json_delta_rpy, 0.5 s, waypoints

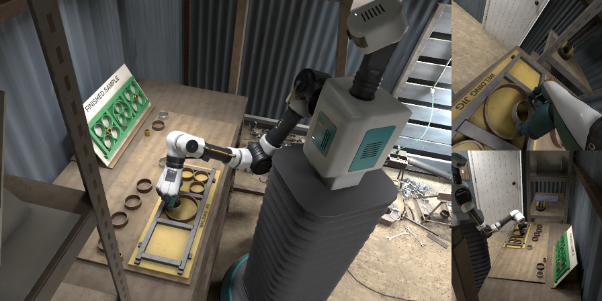R 476 -152 58, 1 2 -100, 50 87 2, 29, tips 15 17 124, 15 76 125, 6 45 63, -10 43 55, -22 42 51. Base. Camera 606 568 959, -29 -69 -66, -94 32 9

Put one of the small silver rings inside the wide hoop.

{"arm": {"position": {"x": 2.3, "y": -1.5, "z": -6.2}, "grip": 0.14, "thumb": {"thumb_x": 0.9, "thumb_y": 9.5, "thumb_z": -1.0}, "index": {"index_x": 0.5, "index_y": -9.0, "index_z": -1.0}, "middle": {"middle_x": 0.0, "middle_y": -0.2, "middle_z": 0.2}, "ring": {"ring_x": -0.1, "ring_y": 0.3, "ring_z": -0.2}, "little": {"little_x": 0.3, "little_y": 0.0, "little_z": 0.0}}, "base": {"forward": 0.2, "left": -0.1, "turn_left": 0.0}}
